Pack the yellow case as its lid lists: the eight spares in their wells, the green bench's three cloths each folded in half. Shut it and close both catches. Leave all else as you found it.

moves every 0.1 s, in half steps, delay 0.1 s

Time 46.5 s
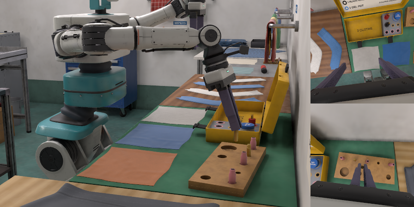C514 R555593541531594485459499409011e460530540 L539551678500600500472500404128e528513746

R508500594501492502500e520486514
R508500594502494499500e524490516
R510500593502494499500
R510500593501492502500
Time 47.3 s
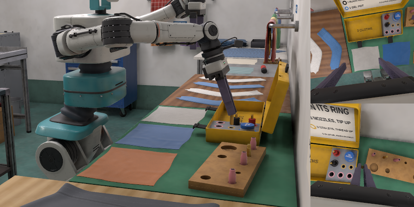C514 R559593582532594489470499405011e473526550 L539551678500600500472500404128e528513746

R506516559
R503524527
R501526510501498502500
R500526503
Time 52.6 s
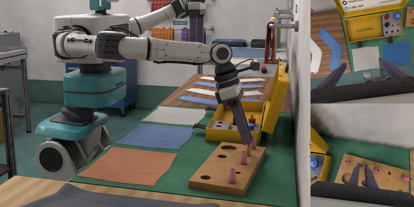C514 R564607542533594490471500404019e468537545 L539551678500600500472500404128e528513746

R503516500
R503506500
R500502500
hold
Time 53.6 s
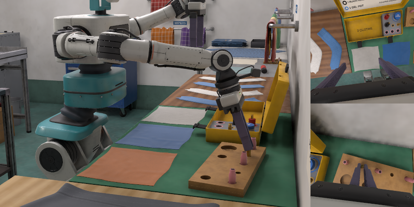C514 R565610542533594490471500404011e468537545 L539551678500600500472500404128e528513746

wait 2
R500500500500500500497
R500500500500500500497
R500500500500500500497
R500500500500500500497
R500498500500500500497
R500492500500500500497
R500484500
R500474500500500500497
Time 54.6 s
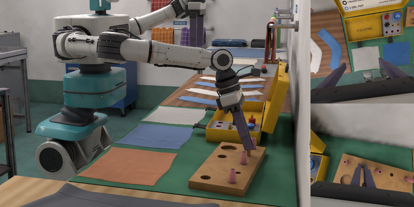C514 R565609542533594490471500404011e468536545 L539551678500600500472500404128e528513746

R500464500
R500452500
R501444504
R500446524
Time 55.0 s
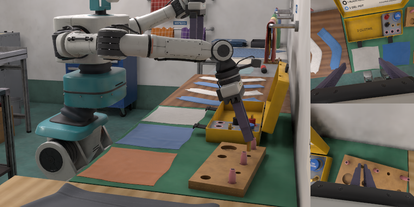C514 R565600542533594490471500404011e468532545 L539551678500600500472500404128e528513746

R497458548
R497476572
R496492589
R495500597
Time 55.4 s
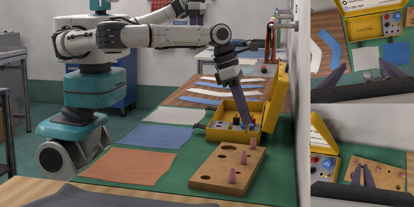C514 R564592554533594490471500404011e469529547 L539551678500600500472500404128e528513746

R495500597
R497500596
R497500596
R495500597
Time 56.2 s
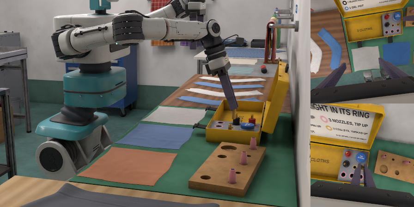C514 R562593596532594490471499404011e481525559 L539551678500600500472500404128e528513746

R500526518502498499500
R501528504
R500524500
R498520501
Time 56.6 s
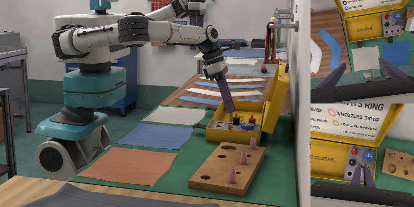C514 R562599600533594490472500404011e482527559 L539551678500600500472500404128e528513746

R500514500
R500508500
R500502500
hold
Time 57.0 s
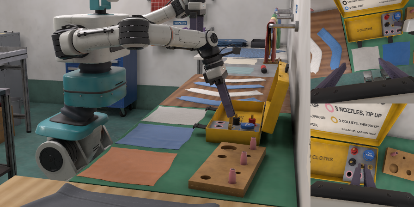C514 R562601600533594491472500404011e483528559 L539551678500600500472500404128e528513746

hold
R502500499
R502502499
R502504499
R500506500
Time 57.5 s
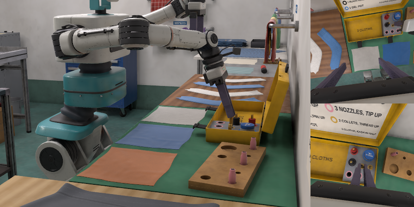C514 R562602600533594491472500404011e483528559 L539551678500600500472500404128e528513746

R500510500
R500514500
R500518500
R500518500
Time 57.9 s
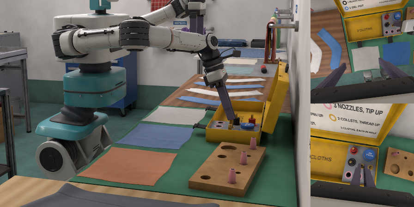C514 R562605600533594491472500404011e483530559 L539551678500600500472500404128e528513746

R500516500
R500514500
R500512500
R500508500
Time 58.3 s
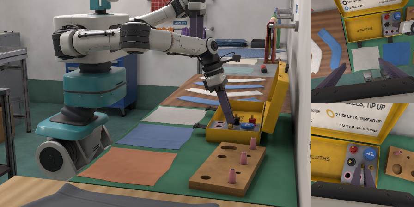C514 R562608600533594491472500404011e483531559 L539551678500600500472500404128e528513746

R500504500
hold
hold
R500502500500500500516
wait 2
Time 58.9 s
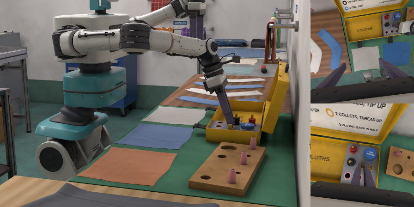C514 R562608600533594490472500404012e483532559 L539551678500600500472500404128e528513746

hold
hold
R500500500
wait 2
R498488501
R496474501
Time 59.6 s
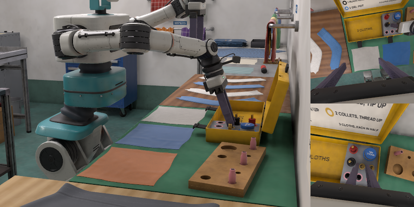C514 R562608600533594490472500404027e483531559 L539551678500600500472500404128e528513746

R493460498
R492454488500502500500
R489464457498506501500
R484480424498508501500
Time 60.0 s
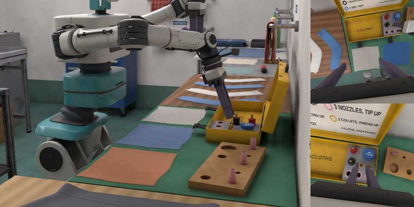C514 R561600598533594490471500404027e480527557 L539551678500600500472500404128e528513746

R482494407501510502500
R482500404500510500500
R482500404500510500500
R484500403500510500500
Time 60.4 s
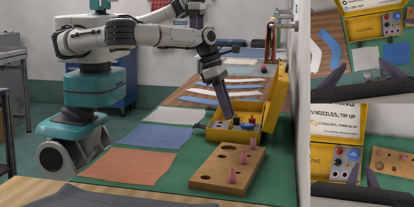C514 R557598578532594488464500407027e470528547 L539551678500600500472500404128e528513746

R484500403500512500500e459500472
R482502404498512501500
R485500404498510501500
R484500403500510500500
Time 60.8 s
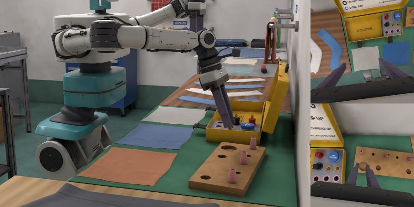C514 R553598557531594485456500410027e461529541 L539551678500600500472500404128e528513746

R482500404500510500500
R482500404500510500500
R482500404497510500500
R484500403497512500500
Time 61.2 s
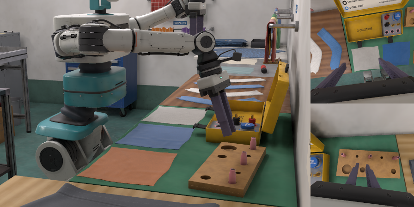C514 R549598535529594483450500414027e454531538 L539551678500600500472500404128e528513746

R484500403500512500500
R482500404500510500500
R482500404500510500500e496502498
R483502405497510500500e506502500
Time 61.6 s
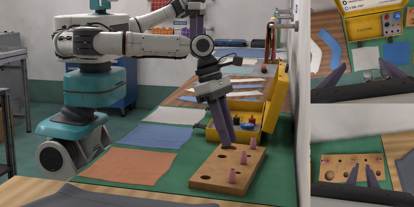C514 R545598514528594481443500418027e452533537 L539551678500600500472500404128e528513746

R489510414497510500500e510504505
R490520429500508500500
R497528454
R504534480497502500500
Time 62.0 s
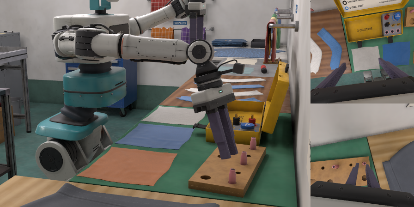C514 R543602497526594480438500422027e456535538 L539551678500600500472500404128e528513746

R506536495
R507532499
R503526500
R502518499
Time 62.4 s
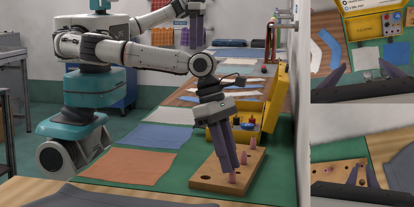C514 R544609495526594478438499422027e458538539 L539551678500600500472500404128e528513746

hold
hold
R501500502
hold
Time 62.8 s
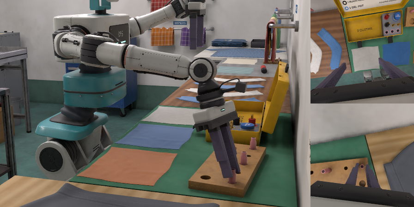C514 R544611495526594478438499422027e458538539 L539551678500600500472500404128e528513746

hold
R503500500
R504502499
hold
hold
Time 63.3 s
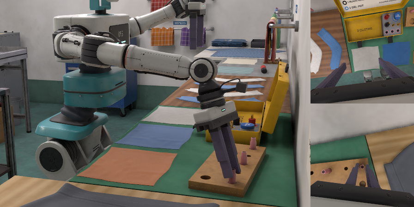C514 R544611495526594478438499422027e458539539 L539551678500600500472500404128e528513746

hold
R501500502500500500494
hold
R500500500
R500500500500500500494
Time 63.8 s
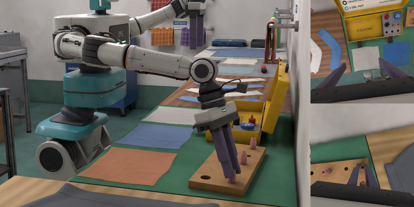C514 R545611495526594478438499422021e459539539 L539551678500600500472500404128e528513746

hold
R500500500500500500494
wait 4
R500492500
R500484500
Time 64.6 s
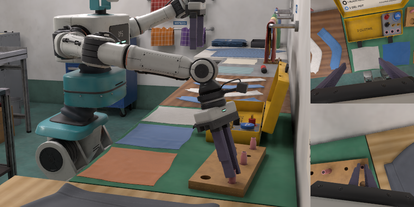C514 R545611495526594478438499422017e458538539 L539551678500600500472500404128e528513746

R500472500
R500464500
R500452500
R500444506
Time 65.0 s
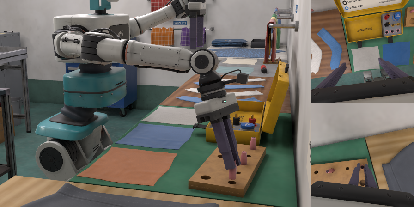C514 R545603495526594478438499422017e458535539 L539551678500600500472500404128e528513746

R499450533500496500500
R503464561500494500500
R503482582500492500500
R504496595501488502500
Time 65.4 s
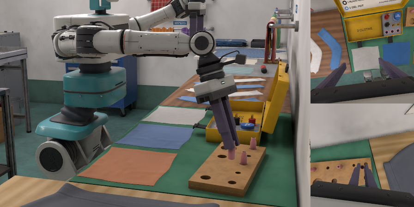C514 R545594507528594479441499419017e453531538 L539551678500600500472500404128e528513746

R505502600501488502500
R505500600503488500500
R505500600503488500500e498488501
R505500600503490500500
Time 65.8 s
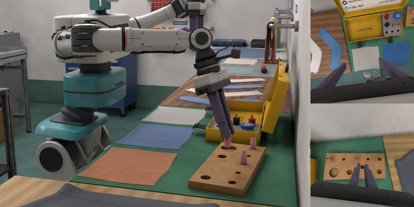C514 R546594529529594482448499414017e452530537 L539551678500600500472500404128e528513746

R506500601500488500500
R505500600500488500500
R505500600501488502500
R505500600501488502500
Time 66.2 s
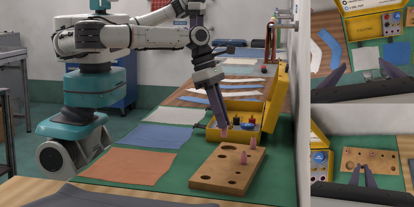C514 R547594551530594484456499410017e455528539 L539551678500600500472500404128e528513746

R503500601501490502500
R503500601502490499500e533488519
R505500600502488499500e535486522
R504500598501488502500e538488525
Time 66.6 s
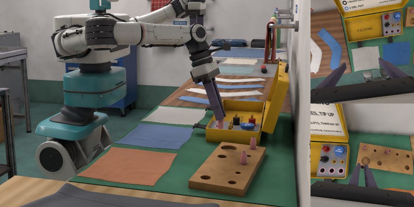C514 R548594573532594487463499407017e463526543 L539551678500600500472500404128e528513746

R505500600501488502500
R505502594500490500500
R503514567500492500500
R502526538
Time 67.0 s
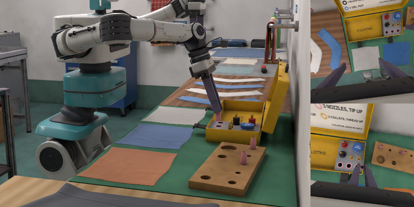C514 R549595592532594489470499405017e472525550 L539551678500600500472500404128e528513746

R500530516
R500526503
R500520500
R500514500
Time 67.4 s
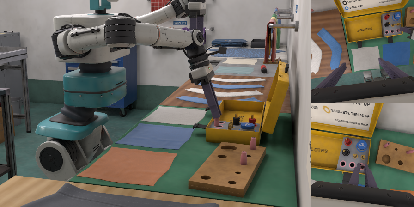C514 R549601594532594489471499404017e473527550 L539551678500600500472500404128e528513746

R500508500
hold
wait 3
R502502499
R502504499
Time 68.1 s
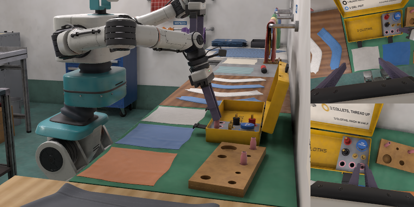C514 R549602594532594489471499404017e473528550 L539551678500600500472500404128e528513746

R500506500
R500510500
R500514500
R500516500
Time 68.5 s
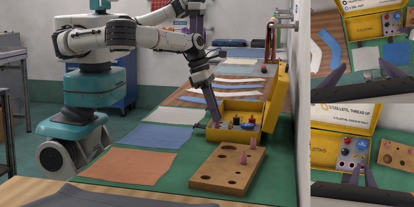C514 R550604594532594489471499404017e474529550 L539551678500600500472500404128e528513746

R500518500
R500518500
R500516500
R500510500
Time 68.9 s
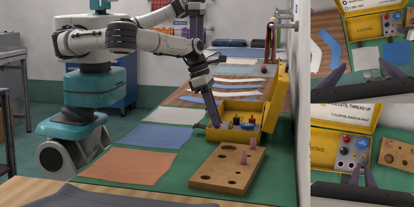C514 R550608594532594489471499404017e474531550 L539551678500600500472500404128e528513746

R500506500
hold
hold
hold
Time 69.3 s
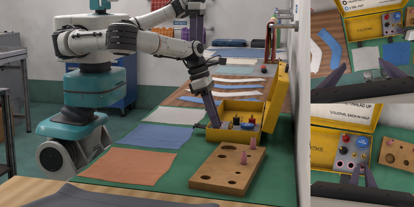C514 R550609594532594489471499404017e474531550 L539551678500600500472500404128e528513746

R501500502500500500514
R500500500500500500507
hold
R500500500
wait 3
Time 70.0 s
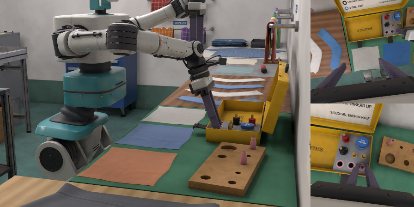C514 R550609594532594489471499404024e474531550 L539551678500600500472500404128e528513746

hold
R498488501
R496476501
R494462500
R495458491
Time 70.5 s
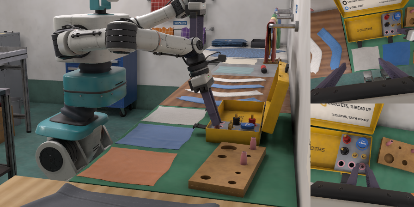C514 R549604594532594489471499404024e473529550 L539551678500600500472500404128e528513746

R500464463
R504478432500504500500e465490475
R510490414502506499500e465496475
R511498410500506500500
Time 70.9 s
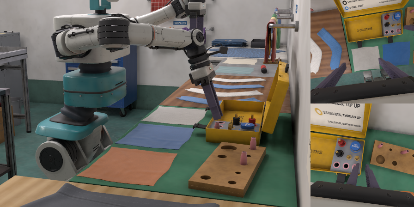C514 R550599581533594489469500405024e467527545 L539551678500600500472500404128e528513746

R510502409500504500500
R512502407500504500500
R512502407500506500500
R513502409500506500500
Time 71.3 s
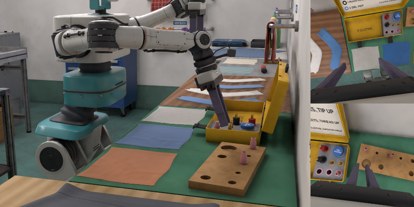C514 R552599561532594488465500406024e461529541 L539551678500600500472500404128e528513746

R513500409499506498500
R512500407499506498500
R510500409500506500500
R511502410500506500500
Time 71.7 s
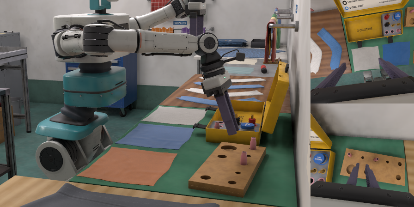C514 R555599541531594488461501408024e459531540 L539551678500600500472500404128e528513746

R512512420
R511522437499504498500
R510528462
R507534483
